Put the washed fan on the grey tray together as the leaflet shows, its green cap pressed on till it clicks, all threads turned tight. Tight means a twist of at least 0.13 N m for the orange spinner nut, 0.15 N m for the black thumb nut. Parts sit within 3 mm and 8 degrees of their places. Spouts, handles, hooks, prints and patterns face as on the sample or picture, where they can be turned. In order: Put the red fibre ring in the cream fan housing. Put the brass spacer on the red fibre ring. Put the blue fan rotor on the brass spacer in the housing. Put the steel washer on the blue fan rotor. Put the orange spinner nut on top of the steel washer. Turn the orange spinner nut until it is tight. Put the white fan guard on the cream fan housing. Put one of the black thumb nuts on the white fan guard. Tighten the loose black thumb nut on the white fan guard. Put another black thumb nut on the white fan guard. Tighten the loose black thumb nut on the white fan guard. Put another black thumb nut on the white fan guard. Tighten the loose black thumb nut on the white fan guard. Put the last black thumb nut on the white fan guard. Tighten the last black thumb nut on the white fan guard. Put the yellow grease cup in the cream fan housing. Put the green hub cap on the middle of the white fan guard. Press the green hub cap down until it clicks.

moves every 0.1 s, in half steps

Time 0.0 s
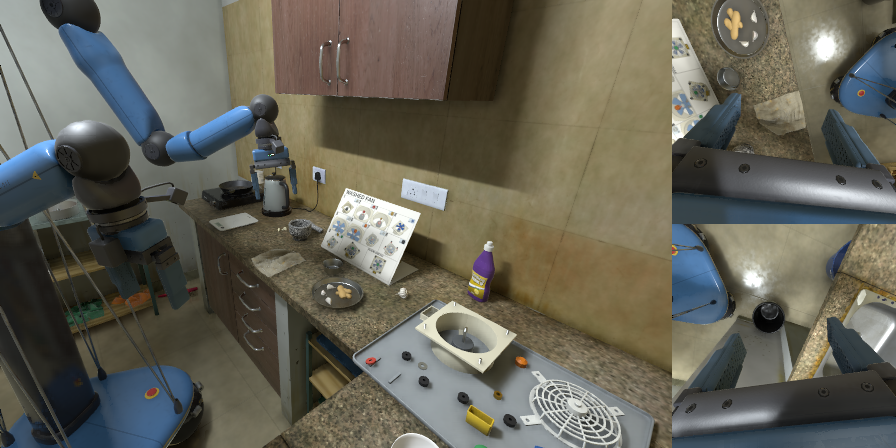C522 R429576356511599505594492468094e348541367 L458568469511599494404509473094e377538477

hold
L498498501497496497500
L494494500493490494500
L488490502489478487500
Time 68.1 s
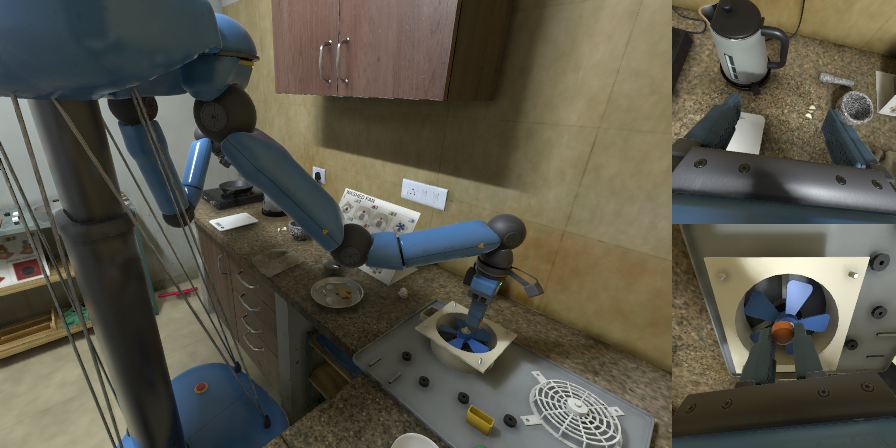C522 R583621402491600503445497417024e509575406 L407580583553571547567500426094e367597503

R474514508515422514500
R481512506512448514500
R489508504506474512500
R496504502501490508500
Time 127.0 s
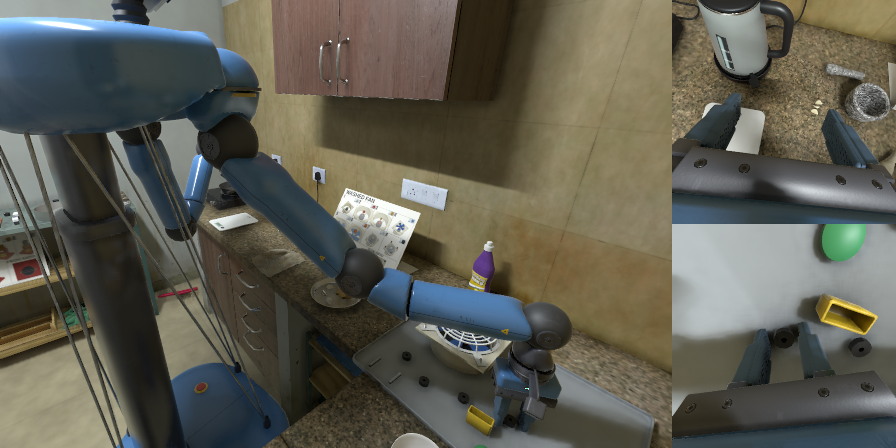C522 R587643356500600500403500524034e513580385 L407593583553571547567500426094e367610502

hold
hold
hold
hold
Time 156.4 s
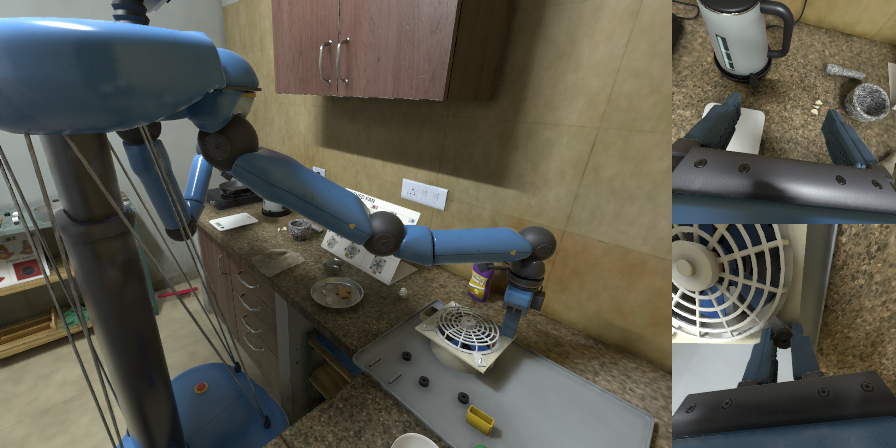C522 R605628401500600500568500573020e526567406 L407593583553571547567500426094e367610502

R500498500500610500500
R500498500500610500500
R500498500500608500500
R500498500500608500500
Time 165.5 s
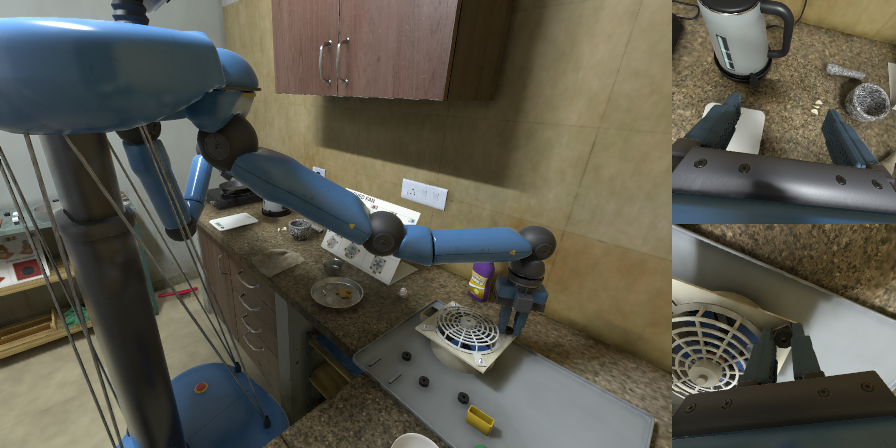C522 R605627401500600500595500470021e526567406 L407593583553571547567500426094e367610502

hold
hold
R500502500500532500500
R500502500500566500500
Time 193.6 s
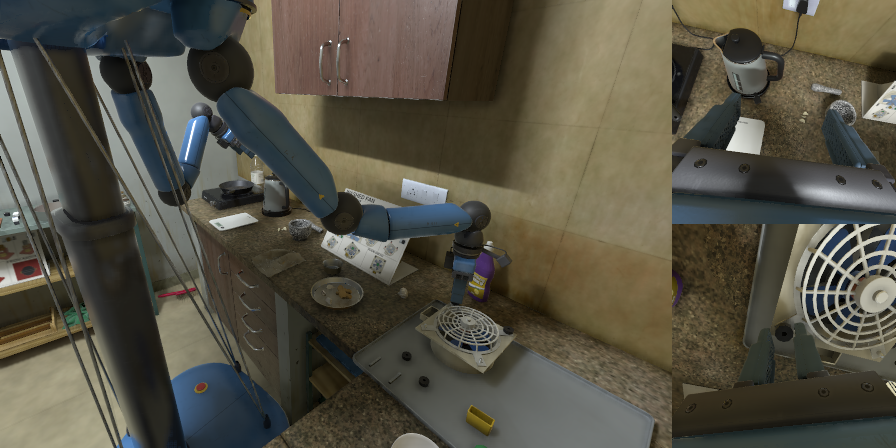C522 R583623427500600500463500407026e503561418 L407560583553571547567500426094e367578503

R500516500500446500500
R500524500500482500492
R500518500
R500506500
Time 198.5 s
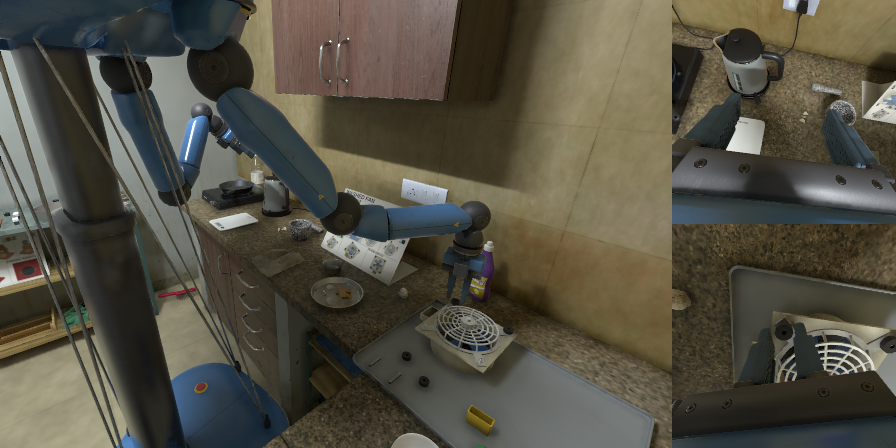C522 R583623427500600500592500460025e503561418 L407560583553571547567500426094e367578503

R500500500500392500500
R500500500500392500500
R500500500500392500500
R500500500500390500500
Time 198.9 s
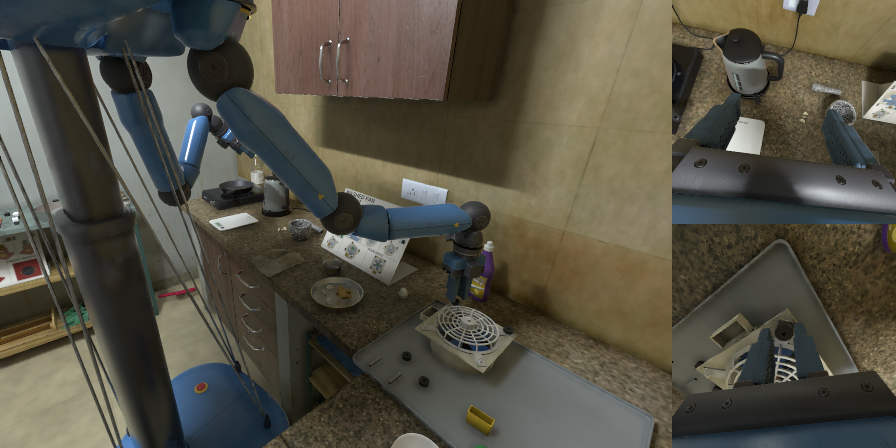C522 R583623427500600500592500540025e503561418 L407560583553571547567500426094e367578503

R500498500500390500500
R500498500500392500500
R498500499500392500500
R498500499500390500500
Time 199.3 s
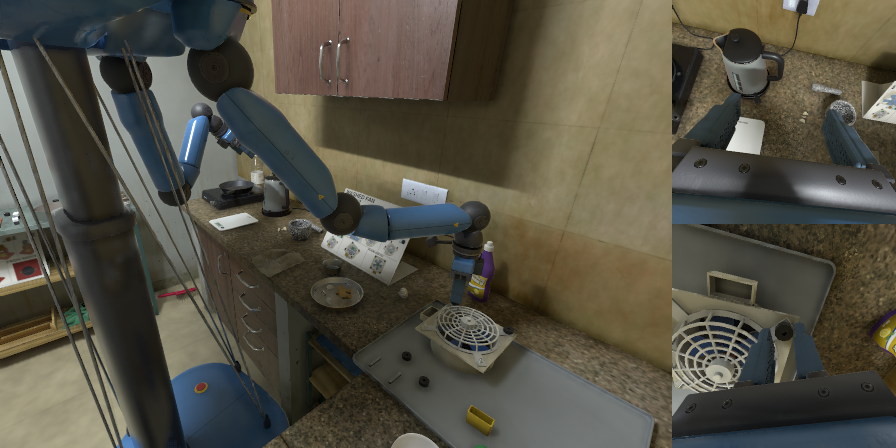C522 R582623427500600500533500595025e503561418 L407560583553571547567500426094e367578503

R500500500500390500500
R500500500500392500500
R500500500500392500500
R500498500500390500500
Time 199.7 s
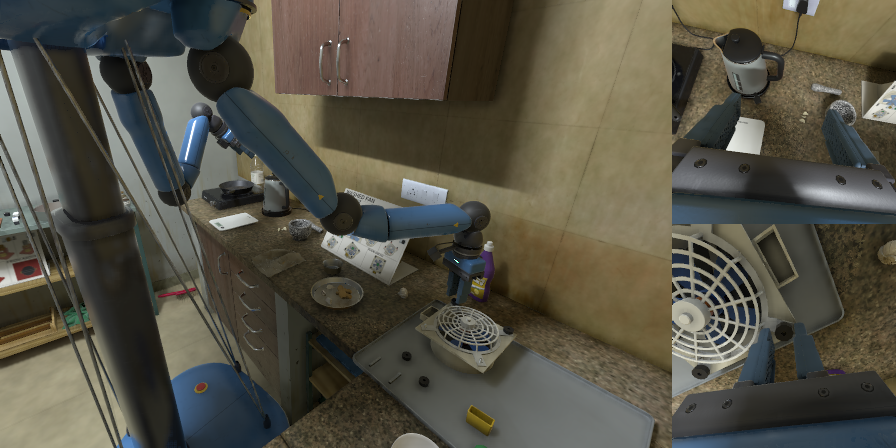C522 R583623427500600500452500588025e503561418 L407560583553571547567500426094e367578503

R500498500500392500500
R500500500498392499500
R500500500498390499500
R500500500500390500500
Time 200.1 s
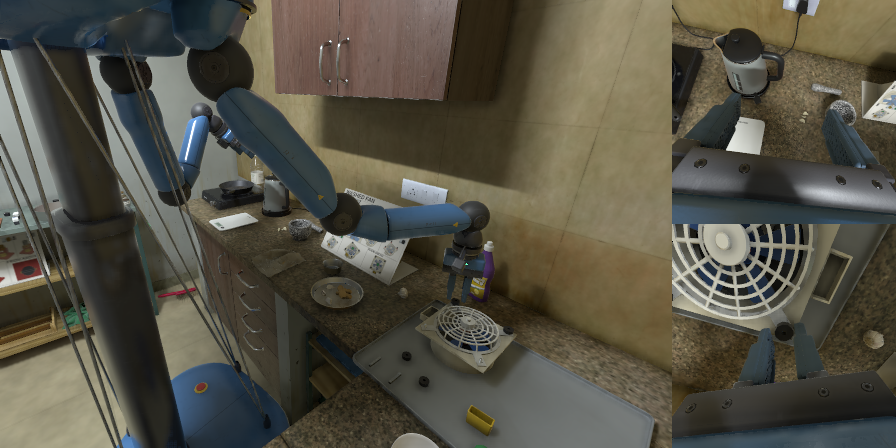C522 R583623427501600500403501524025e503561418 L407560583553571547567500426094e367578503

R500500500500390500500
R500500500500392500500
R500498500500392500500
R500498500500390500500
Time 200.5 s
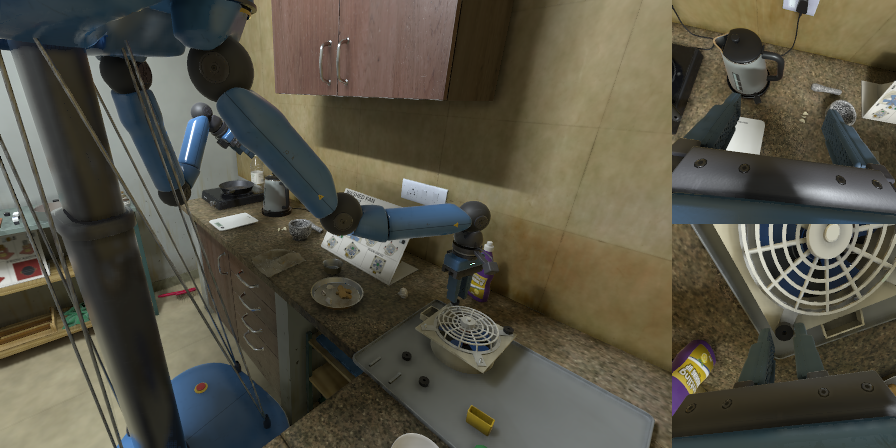C522 R583623427500600500416500445025e503561418 L407560583553571547567500426094e367578503

R500500500500390500500
R498500499500392500500
R500498500498400499500
R500502500498412499500
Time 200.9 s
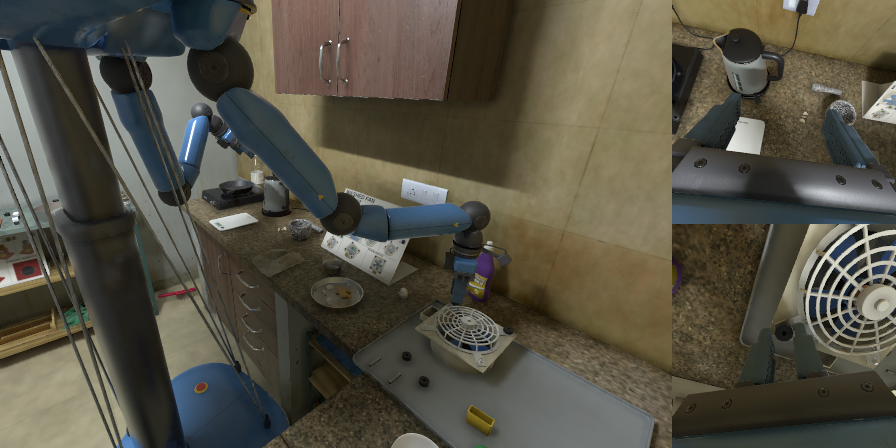C522 R583623427500600500479500402025e503561418 L407560583553571547567500426094e367578503

R500516500500448500500
R498526499500482500493
R500518500
R500506500
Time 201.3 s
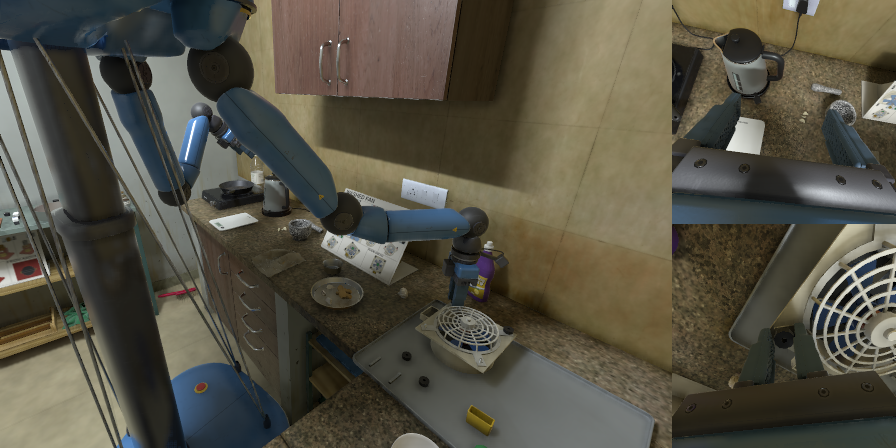C522 R583627427500600500495500400025e503561418 L407560583553571547567500426094e367578503

hold
hold
hold
R500500500502506501500
R500500500502538501500
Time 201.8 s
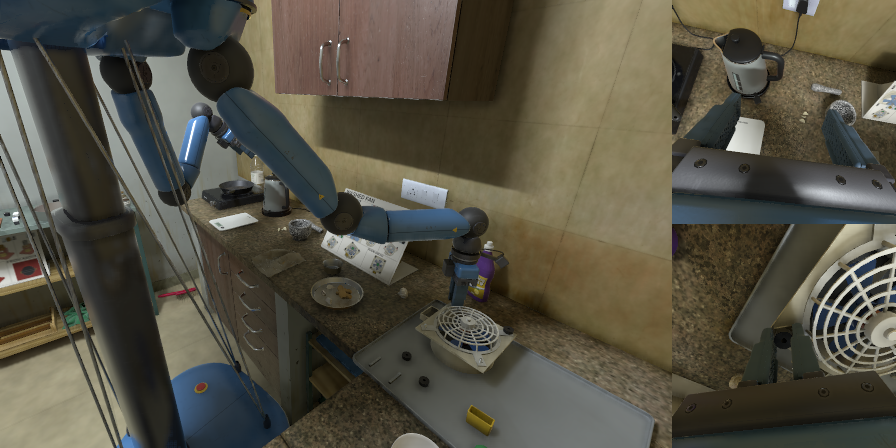C522 R583627427500600500493500400021e503561418 L407560583553571547567500426094e367578503

R500500500500574500500
R500500500500596500500
R500500500500604500500
R500500500500608500500
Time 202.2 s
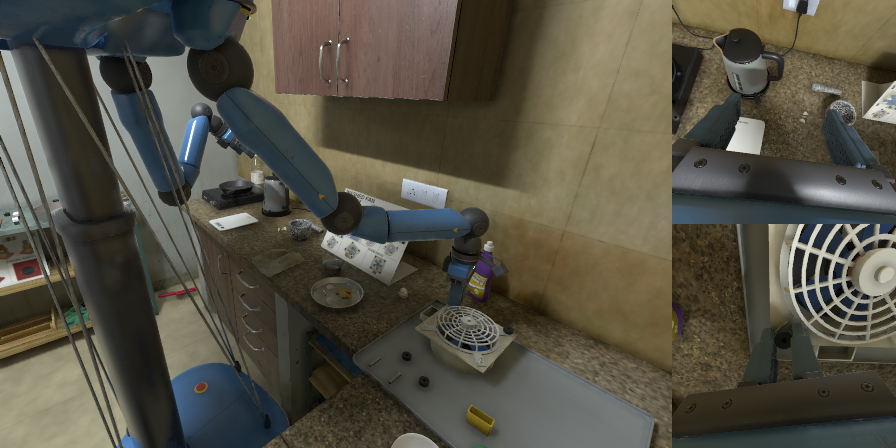C522 R583627427500600500441500419021e503561418 L407560583553571547567500426094e367578503

R500500500500610500500
R500500500500610500500
R500500500500608500500
R500500500500608500500
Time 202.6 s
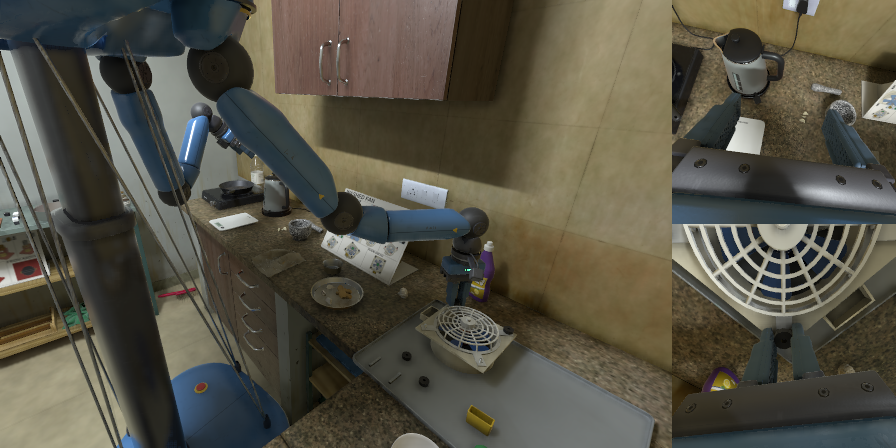C522 R583627427500600500400500499021e503561418 L407560583553571547567500426094e367578503

R500500500500610500500
R500500500500610500500
R500500500500608500500
R500500500500608500500
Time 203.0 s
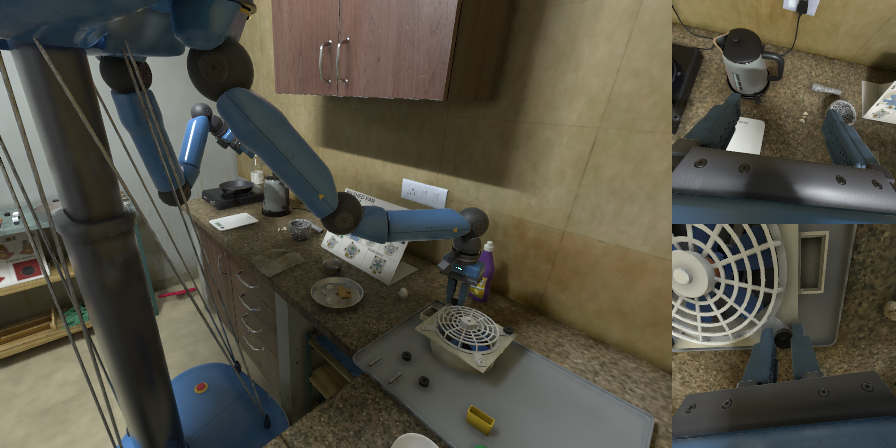C522 R582627427500600500431500573021e503561418 L407560583553571547567500426094e367578503

R500500500500610500500
R500500500500610500500
R500500500500610500500
R500500500500610500500
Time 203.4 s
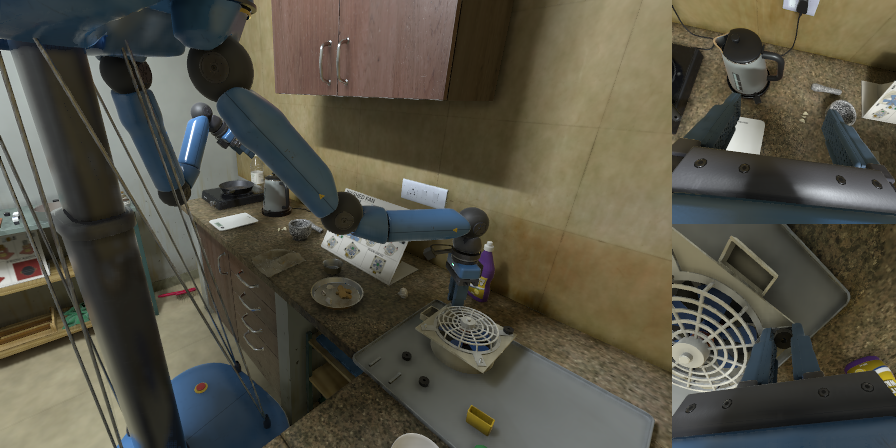C522 R582627427500600500508500600021e504561418 L407560583553571547567500426094e367578503

R500500500500608500500
R500500500500608500500
R500500500500610500500
R500500500500610500500
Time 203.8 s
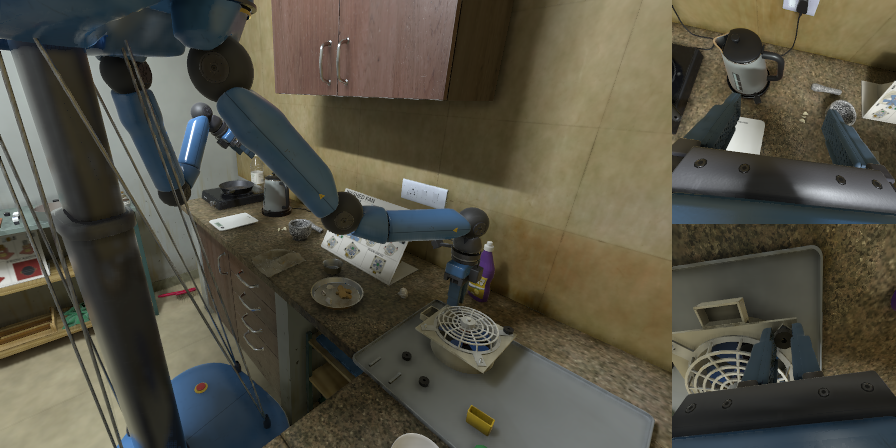C522 R582627427500600500578500562021e504561418 L407560583553571547567500426094e367578503

R500500500500610500500
R500500500500608500500
R500500500500608500500
R500500500500610500500
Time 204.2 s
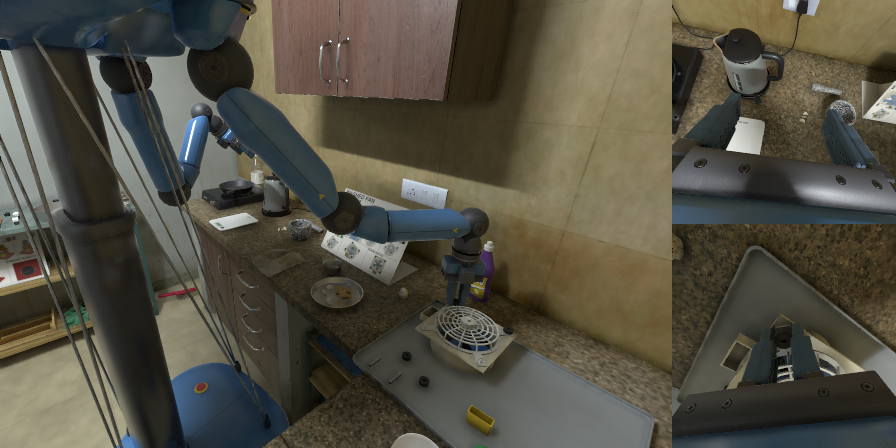C522 R583627427500600500599500484021e504561418 L407560583553571547567500426094e367578503

R500500500500608500500
R500500500500600500500
R500500500500588500500
R500500500500554500500
